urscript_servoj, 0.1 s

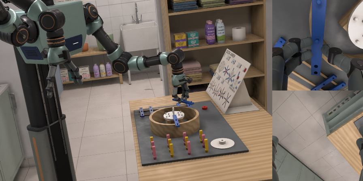R joints -17 143 117 -46 52 110, 430 -359 432, 0 0 -100, 0 100 0, 126, tips 0 -75 146, 12 74 147, -12 74 147. L joints 16 20 85 17 -100 71, 502 384 123, 1 6 -100, -28 -96 -6, 12, tips 0 14 144, 12 -15 146, -12 -15 146. Torso joints 937. Base. Camera 1359 -1276 789, -54 79 -30, 84 53 -12
servoj([-0.2923, 2.4967, 2.0498, -0.8112, 0.9161, 1.9264]) # right
rq_move(0) # right
set_thumb([0.000, -0.075, 0.146]) # right
set_index([0.012, 0.074, 0.147]) # right
set_middle([-0.012, 0.074, 0.147]) # right
servoj([0.2778, 0.3571, 1.4808, 0.2892, -1.7486, 1.2474]) # left
rq_move(231) # left
set_thumb([0.000, 0.014, 0.144]) # left
set_index([0.012, -0.015, 0.146]) # left
set_middle([-0.012, -0.015, 0.146]) # left
set_torso([0.937])
set_base([0.000, 0.000, 0.0000])

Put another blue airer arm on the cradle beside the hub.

servoj([-0.2910, 2.4949, 2.0509, -0.8117, 0.9166, 1.9271]) # right
servoj([0.4490, 0.1917, 1.2850, 0.1075, -1.7296, 1.4345]) # left
rq_move(255) # left
set_thumb([0.000, -0.010, 0.131]) # left
set_index([0.012, 0.006, 0.137]) # left
set_middle([-0.012, 0.006, 0.137]) # left
set_base([0.000, 0.000, -0.0005])
